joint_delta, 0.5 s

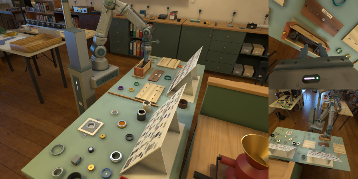R joints 24 15 -43 118 14 52 -34, 255 -357 138, 0 1 -100, -65 -76 -1, 37. Torso joints 489. Base. Camera -871 -1046 680, 68 49 -54, 59 -81 2

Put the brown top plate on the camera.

R667614607390544496033553 B500500500
